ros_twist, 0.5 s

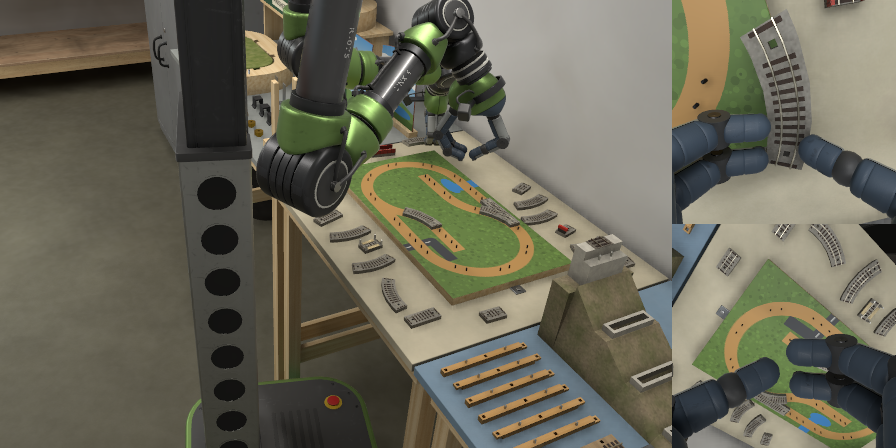R 305 -120 1127, 0 0 -100, -87 50 0, 5, tips 0 -11 129, 12 10 131, -12 10 131. L 415 376 907, 0 2 -100, 13 99 2, 17, tips 0 17 129, 12 -16 131, -12 -16 131. Base. Camera -113 -1082 1663, 17 82 -55, 98 -17 4

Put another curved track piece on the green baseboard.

right_twist: {linear: {x: 0.000, y: -0.001, z: 0.000}, angular: {x: 0.00, y: 0.00, z: 0.00}}
right_gripper: {position: 0.005}
right_thumb: {thumb_x: 0.000, thumb_y: 0.000, thumb_z: 0.000}
right_index: {index_x: 0.000, index_y: 0.000, index_z: 0.000}
right_middle: {middle_x: 0.000, middle_y: 0.000, middle_z: 0.000}
left_twist: {linear: {x: -0.057, y: -0.078, z: -0.028}, angular: {x: 0.00, y: 0.00, z: -0.27}}
left_gripper: {position: 0.002}
left_thumb: {thumb_x: 0.000, thumb_y: 0.000, thumb_z: 0.000}
left_index: {index_x: 0.000, index_y: 0.000, index_z: 0.000}
left_middle: {middle_x: 0.000, middle_y: 0.000, middle_z: 0.000}
cmd_vel: {linear: {x: 0.000, y: 0.000}, angular: {z: 0.000}}
